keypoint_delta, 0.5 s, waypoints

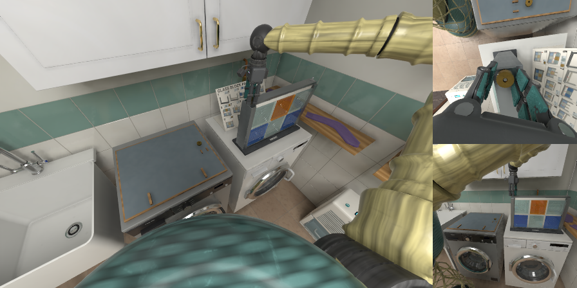R 164 368 630, 0 100 0, -10 0 100, 40. Base. Head -8 48. Camera 1588, 0 75 67, 100 0 0

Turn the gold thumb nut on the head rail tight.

R499500499549501537450500466 E500500
